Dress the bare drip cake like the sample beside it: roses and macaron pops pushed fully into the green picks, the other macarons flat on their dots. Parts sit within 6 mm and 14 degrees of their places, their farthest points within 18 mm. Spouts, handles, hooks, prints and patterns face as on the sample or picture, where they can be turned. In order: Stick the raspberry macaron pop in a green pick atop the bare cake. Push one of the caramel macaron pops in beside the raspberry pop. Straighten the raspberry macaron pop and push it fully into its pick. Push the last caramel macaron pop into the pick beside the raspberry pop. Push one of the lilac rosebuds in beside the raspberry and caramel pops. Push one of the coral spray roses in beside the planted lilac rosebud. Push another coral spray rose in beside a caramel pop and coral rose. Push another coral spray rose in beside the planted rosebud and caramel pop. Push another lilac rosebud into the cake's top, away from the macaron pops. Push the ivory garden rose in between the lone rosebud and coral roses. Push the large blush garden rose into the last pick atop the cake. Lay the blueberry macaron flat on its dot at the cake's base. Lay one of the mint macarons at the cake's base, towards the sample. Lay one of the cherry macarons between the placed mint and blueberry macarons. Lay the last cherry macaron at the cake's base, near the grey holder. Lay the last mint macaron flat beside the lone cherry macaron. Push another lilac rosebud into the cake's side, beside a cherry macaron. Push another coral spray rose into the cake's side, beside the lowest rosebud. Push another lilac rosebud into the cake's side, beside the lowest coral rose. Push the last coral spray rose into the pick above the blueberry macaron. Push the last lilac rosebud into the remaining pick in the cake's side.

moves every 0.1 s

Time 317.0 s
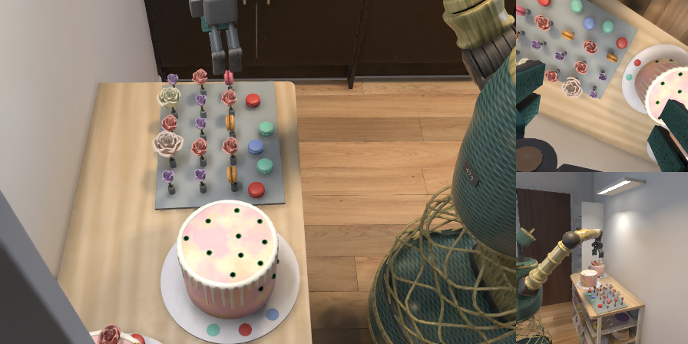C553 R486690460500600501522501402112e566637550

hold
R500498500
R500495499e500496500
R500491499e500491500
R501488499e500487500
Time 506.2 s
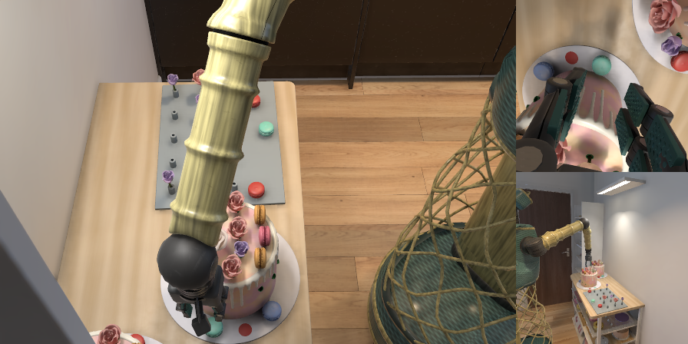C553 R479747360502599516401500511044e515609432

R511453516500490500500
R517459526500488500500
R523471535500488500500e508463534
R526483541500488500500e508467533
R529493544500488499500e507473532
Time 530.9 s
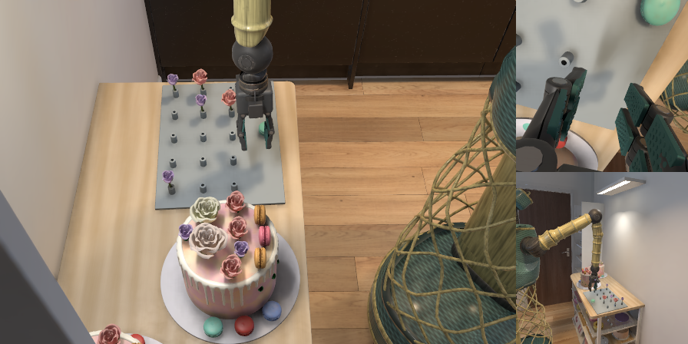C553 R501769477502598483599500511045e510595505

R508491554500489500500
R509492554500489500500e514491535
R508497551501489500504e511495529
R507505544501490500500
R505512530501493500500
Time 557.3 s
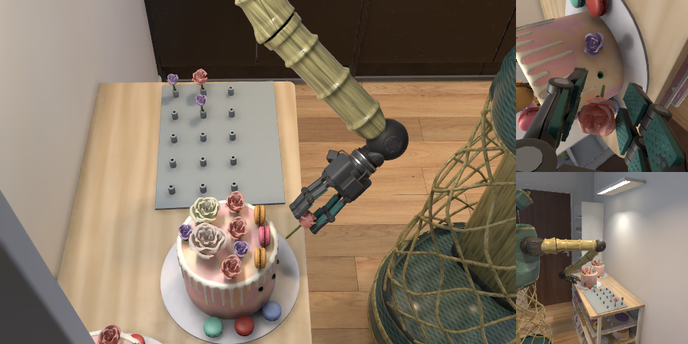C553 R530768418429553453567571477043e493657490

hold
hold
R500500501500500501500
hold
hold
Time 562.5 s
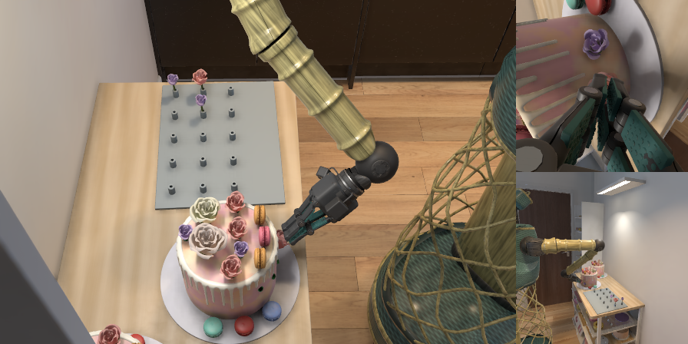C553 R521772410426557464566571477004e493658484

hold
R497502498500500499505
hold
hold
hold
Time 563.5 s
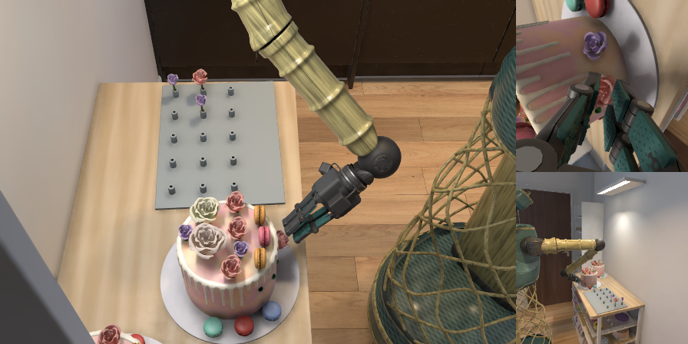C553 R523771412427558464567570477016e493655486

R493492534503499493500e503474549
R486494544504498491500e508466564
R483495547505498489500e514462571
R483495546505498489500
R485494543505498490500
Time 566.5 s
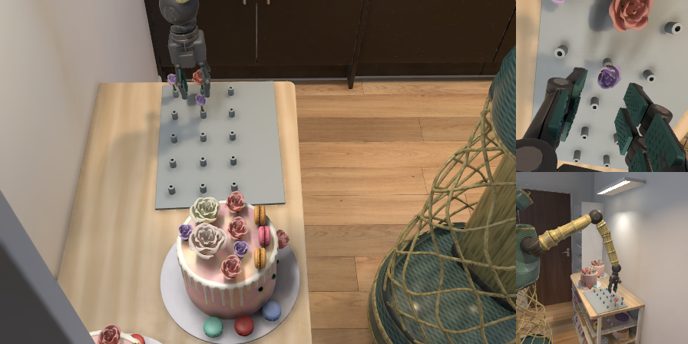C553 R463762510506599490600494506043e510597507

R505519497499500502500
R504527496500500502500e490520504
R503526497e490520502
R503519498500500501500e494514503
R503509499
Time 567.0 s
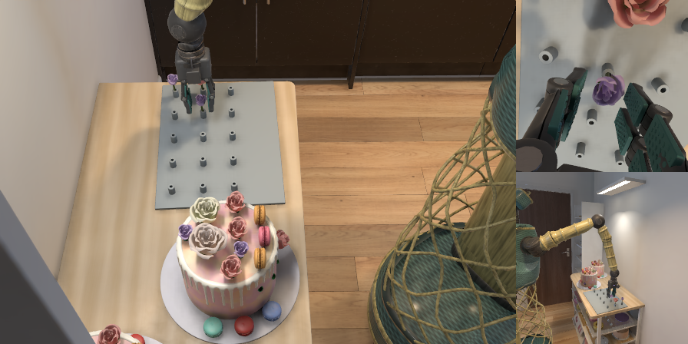C553 R465774508504599490600497506043e506605509

hold
hold
R500499499500500500492
hold
hold
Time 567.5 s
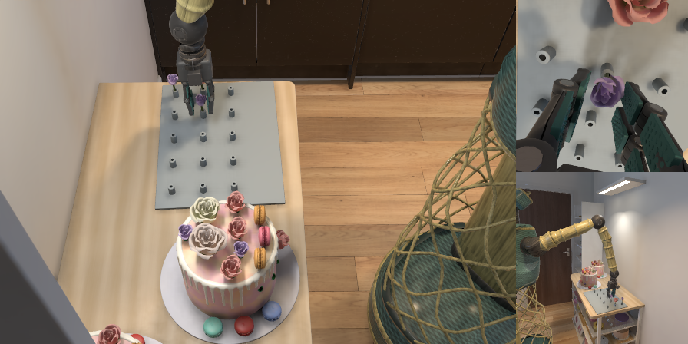C553 R465775508504599490600497506035e505606509

hold
hold
hold
R501500500500500500497
hold
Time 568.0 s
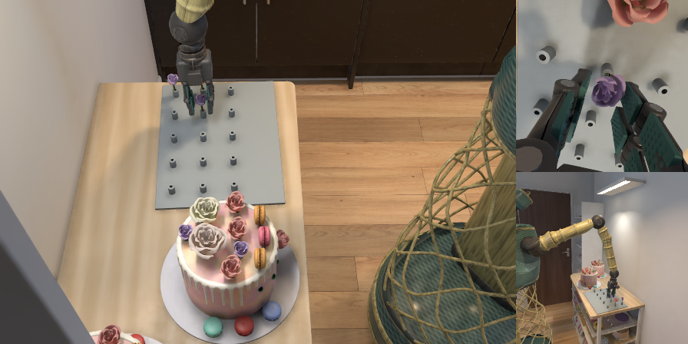C553 R465775508504599490600497506034e505606509

hold
R501501499
hold
hold
R500499500
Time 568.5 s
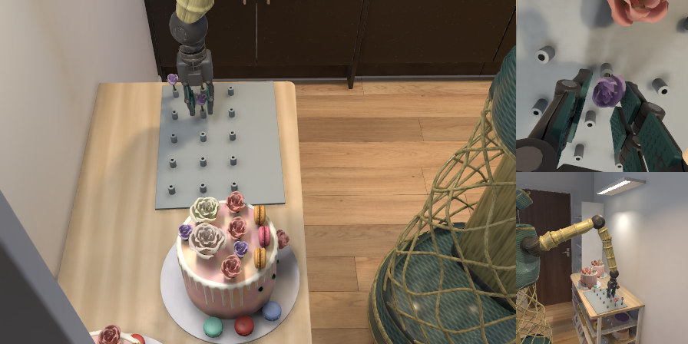C553 R466775508504599490600497506033e505606509

R500494500
R500489499
R500484499
R500481499
R500479499
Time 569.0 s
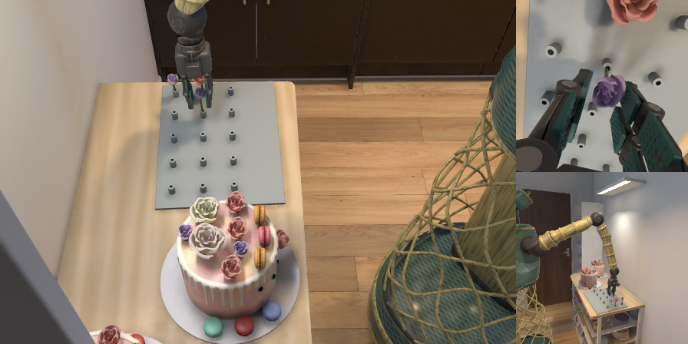C553 R465768508503599489600497506032e508601509

R502479498
R508482491500500502500
R515486482500500505500
R524491470500500507500
R531494461500500509500
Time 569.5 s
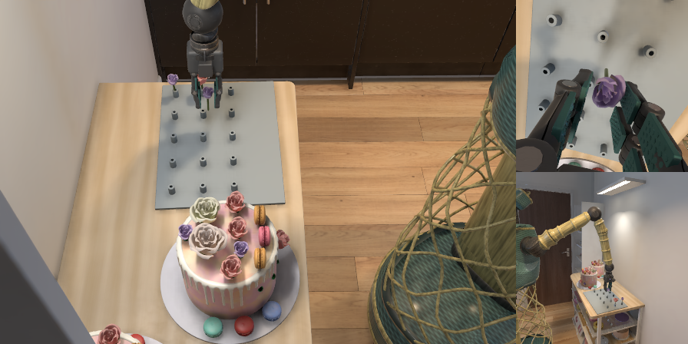C553 R473761499495599489600506506032e513591508

R534495458500500510500
R534495458499500510500
R534495458499501510500
R534496459499501510500e501499501
R534496458499500511500e498504502
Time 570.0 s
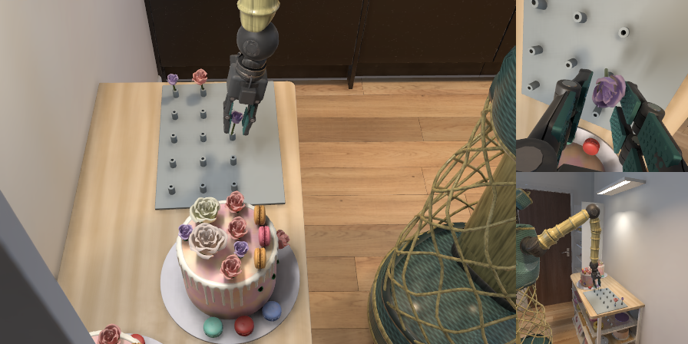C553 R492759476475596489597525505032e516586506

R534495459499500511500e495507497
R534495459499500510500e492510489
R534496459499501510500e488514482
R533496458499501510500e486518474
R532496458500500510500e485520466
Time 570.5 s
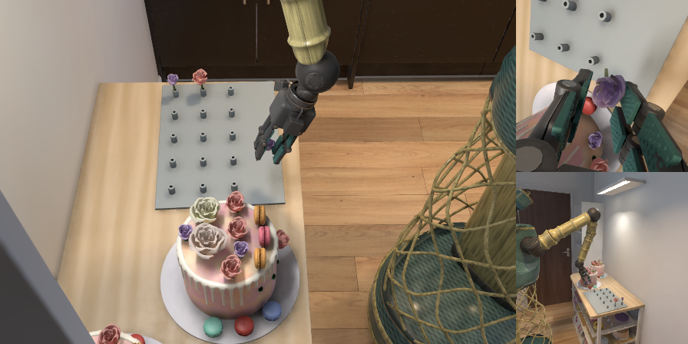C553 R510757453457589489590544504032e511592497

R531496458500500510500
R529496456499500510500
R527495453499500511500e493523438
R525495452499501511500e497523435
R521496452499501510500e505521431
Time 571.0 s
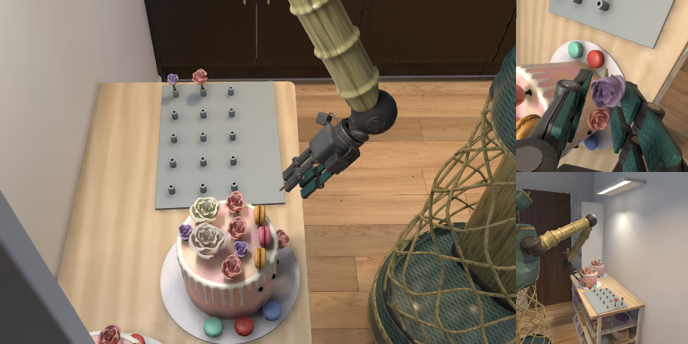C553 R525754428440579489579561503032e506603465

R518496451499500510500e511517431
R516496449499500511500e514516434
R516496448499500511500e518517436
R515500449500500511500e521519437
R514506452500500511500e522524440
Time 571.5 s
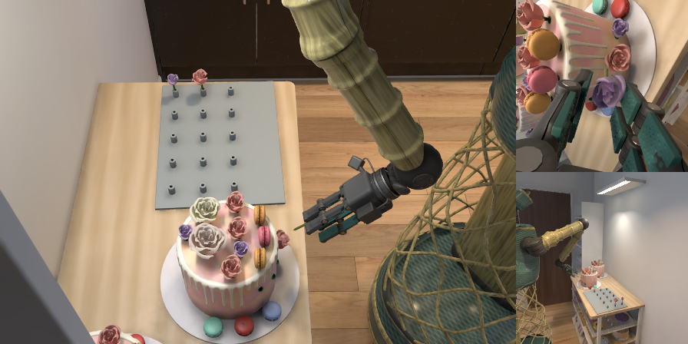C553 R534753400425565488565576502032e515612429

R510518462499500510500e518533448
R505526475499500508500e513538460
R497522488e507528479
R491513497500500502500e499511495
R493505501
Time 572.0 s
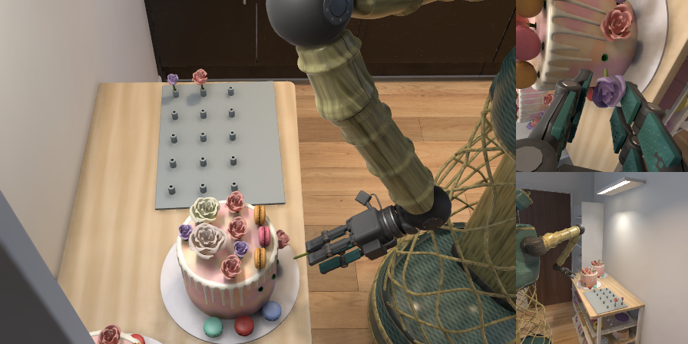C553 R534763391419557488557582501032e521626412

hold
hold
R491503500501502499500
R481507501502503498500
R480509501502502499500
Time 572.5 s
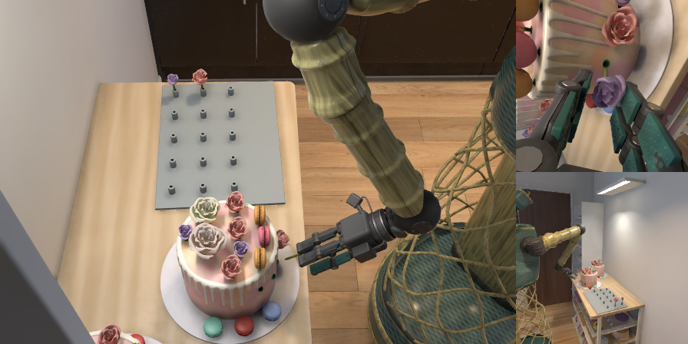C553 R530764391419558491558581501032e519626414

R485509500
R491507499
R493505499e495503505
R494504500
R495504501
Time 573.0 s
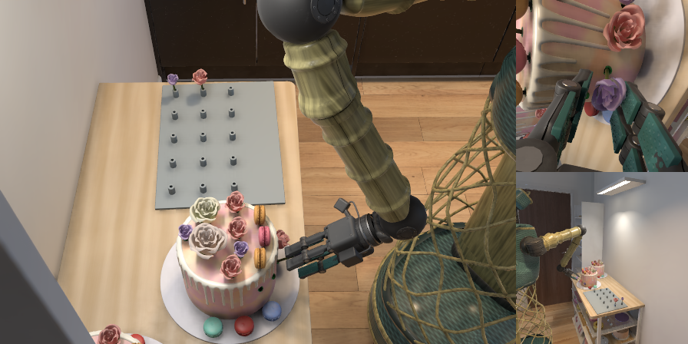C553 R524768391419558492558581502033e517628416

R497502500
hold
hold
hold
R500500501500500500504
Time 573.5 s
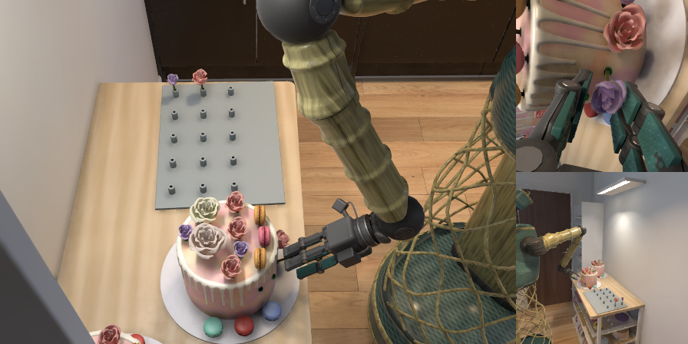C553 R523769391419558492558581502032e517628416

hold
R506496500500501500500
R515490500501502500500
R519486503502503500500
R518487509503504501500e504496496
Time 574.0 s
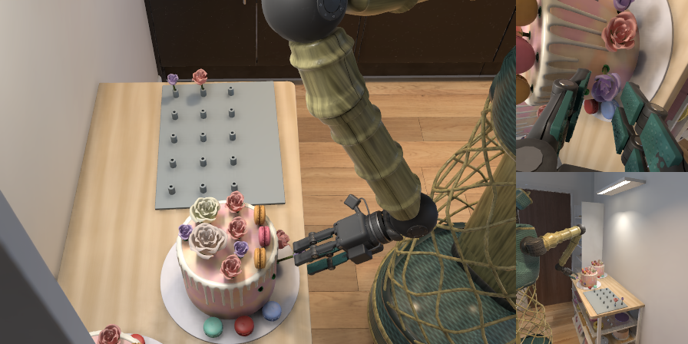C553 R529764392419558496558581501036e519626414

R512492511502503501500
R506497506
hold
hold
R500500500501500500471
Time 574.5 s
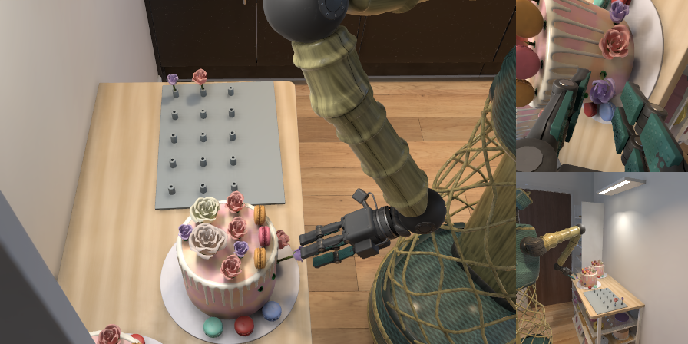C553 R532763394418558498558582501036e519626414

hold
hold
hold
hold
hold
R498502500
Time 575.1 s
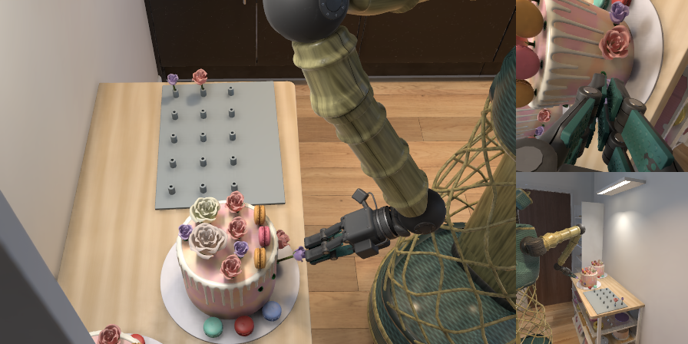C553 R531763395418558498558582502005e519626414

R492506500
R489508500
R488508500
R486510500
R485510500
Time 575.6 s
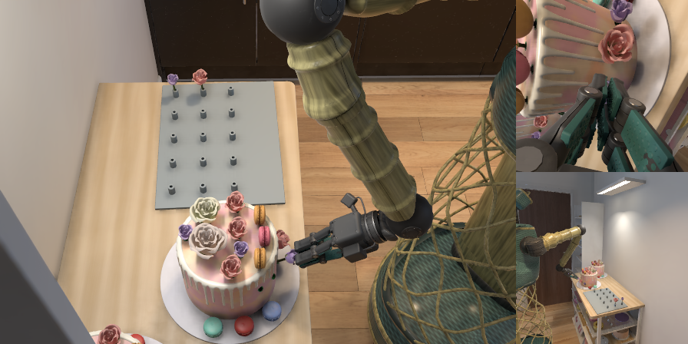C553 R526767394418558498558582502004e518628415

R486509501
R489508501
R491507500
R494504499
hold
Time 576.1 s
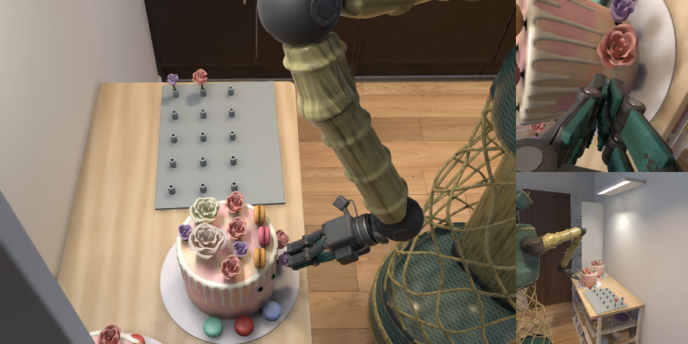C553 R523769395419558499558581502004e517629416

hold
R500499500
R505496500
R506496500e500500501
R505497500
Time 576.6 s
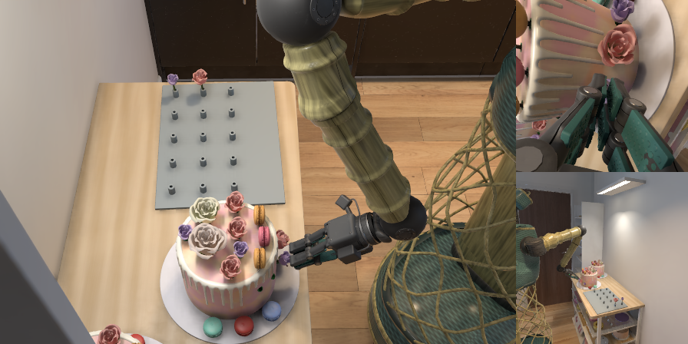C553 R524768395418558498558582502005e517629416

R500500500
R495504500
R493506500
R494504500
R494503500
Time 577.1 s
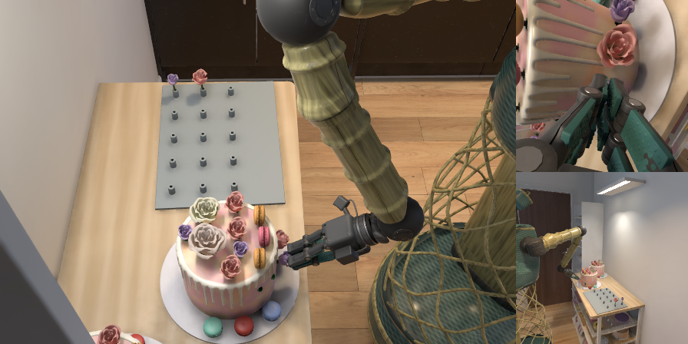C553 R523769395418558498558582502003e517630416

hold
hold
hold
R503498499499500500510
R509494501
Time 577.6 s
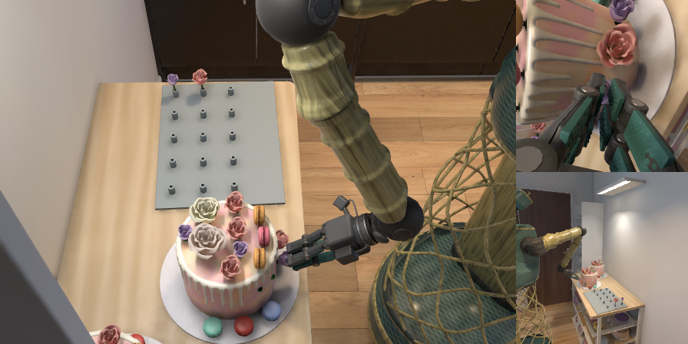C553 R523769395419558498558581501014e517629416

R512491509500501496500
R512492520500501492500
R509494533499502487500e481484541
R506496544499503484500e475481557
R504497547500503482500e477479564
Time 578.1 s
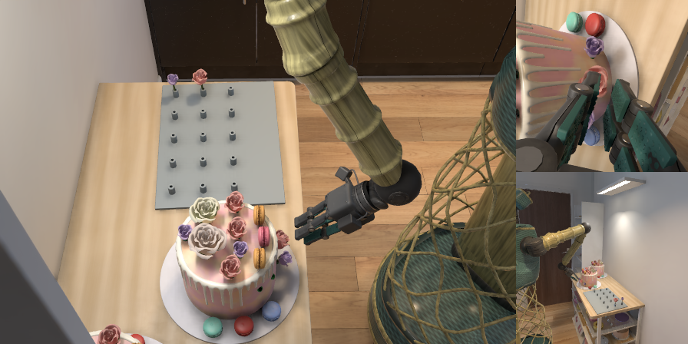C553 R528766411432574501574568498016e510622432

R505497547500503482500
R506497545500503482500
R506497546500503482500
R505497547500504482500e493478572
R505497548501504482500e498478570
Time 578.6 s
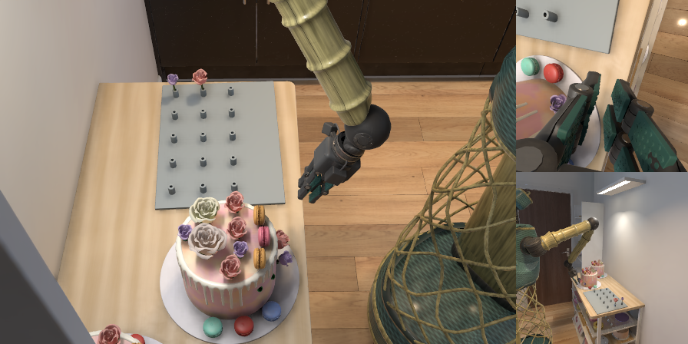C553 R531765437461592504592539493016e503610468

R505497549501504482500
R506496549500504482500
R505496550500505483500e514474550
R503496552501505485539e516473538
R498496553501505487500e518471522
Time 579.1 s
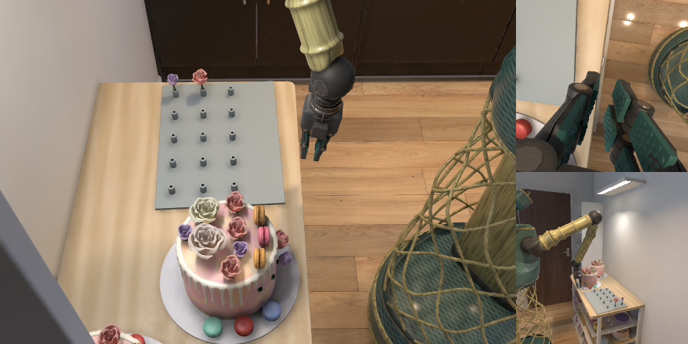C553 R533763465491599506598510485024e508597499

R492497551501505488500e518469501
R485497549501506489500e515471479
R479497547501506491500e512474457
R471497544500506494500
R464497541500505496500
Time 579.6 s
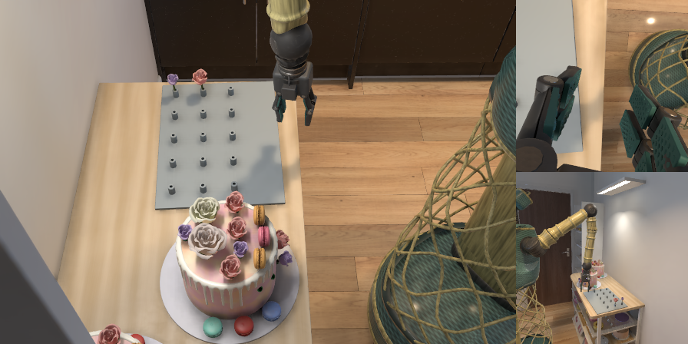C553 R522761490508600504596493474055e515584489

R460497538500505498500
R459497534500505500500
R459498534499505502500
R458498534498504503500e493509505
R458498533498504503500e493509511
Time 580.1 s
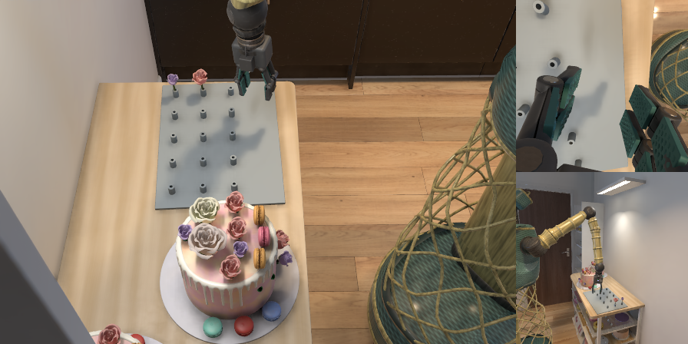C553 R499759509507600500594493466055e513588475

R459498531497505504500e493508520
R459498532497505505500e493509524
R459498534497504505500e494508524
R459498534497504504500e493512523
R459498532497504502500e492515519
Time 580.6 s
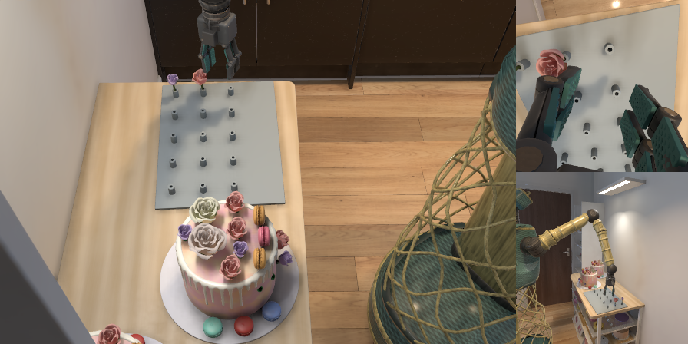C553 R476758527501600493591496459055e509594485

R463499529497504501500e490519514
R469500525497504501500e490520511
R481505515e493514509
R493510504
R500508499500500500500
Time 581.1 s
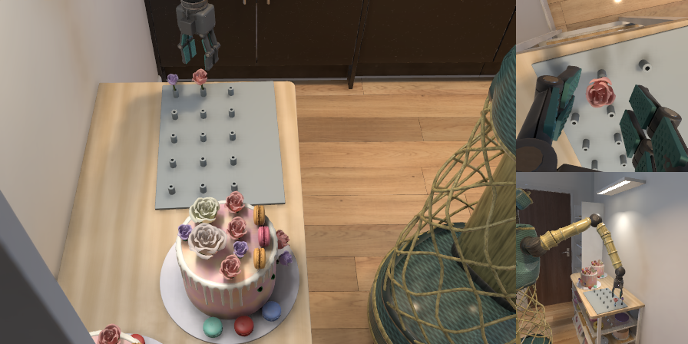C553 R465761536500599489589495455055e505603491

hold
hold
hold
hold
hold
R501506500501500501500
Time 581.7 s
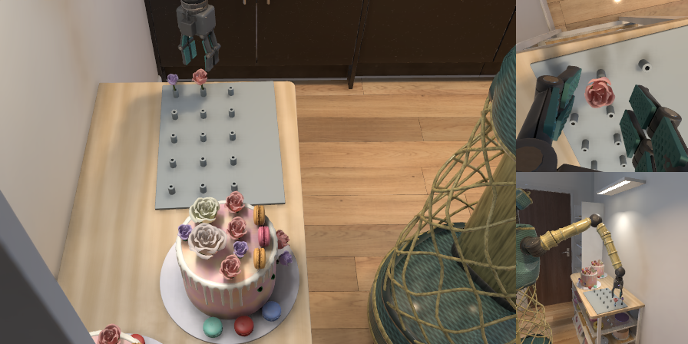C553 R465761535501599489589495455055e504603491

R502513499502500502500
R502522499
R501528498501501502500e493518512
R501523498
R501513497
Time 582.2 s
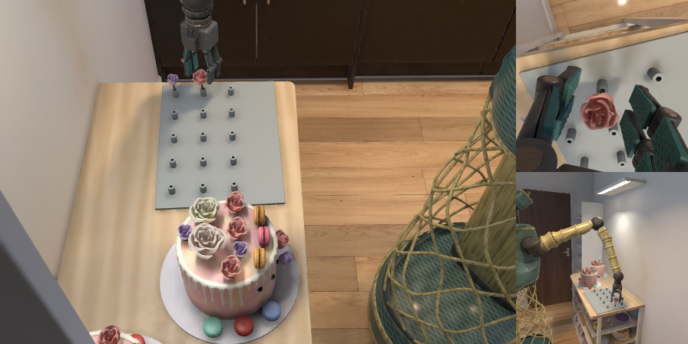C553 R465773535498600491589498455055e502610495

R501505498
R501500499
hold
R501499500500500500491
hold
